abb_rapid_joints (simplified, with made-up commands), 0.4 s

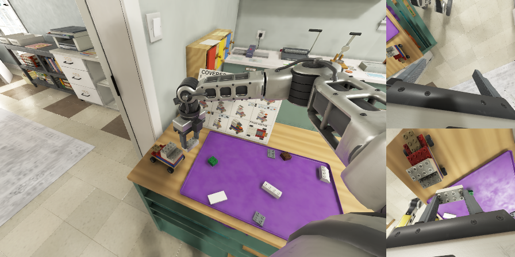R joints 86 39 -100 90 -93 78 29, 481 -184 142, 0 0 -100, 39 -92 0, 56. L joints 132 63 -102 109 -63 108 -132, 359 291 422, 0 0 -100, 0 100 0, 110. Torso joints 459. Base. Head -24 42. Camera 116 -34 559, 68 -30 -67, -41 -91 0
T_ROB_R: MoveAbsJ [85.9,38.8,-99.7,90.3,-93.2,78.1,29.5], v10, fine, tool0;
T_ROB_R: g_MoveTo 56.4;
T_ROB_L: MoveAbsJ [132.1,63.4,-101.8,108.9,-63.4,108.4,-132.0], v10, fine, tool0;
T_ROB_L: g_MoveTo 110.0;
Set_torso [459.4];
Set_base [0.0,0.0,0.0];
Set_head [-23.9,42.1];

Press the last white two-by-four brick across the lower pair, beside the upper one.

T_ROB_R: MoveAbsJ [84.3,29.1,-99.3,84.9,-93.8,77.8,23.2], v150, fine, tool0;
T_ROB_R: g_MoveTo 46.3;
Set_base [0.1,0.0,0.0];
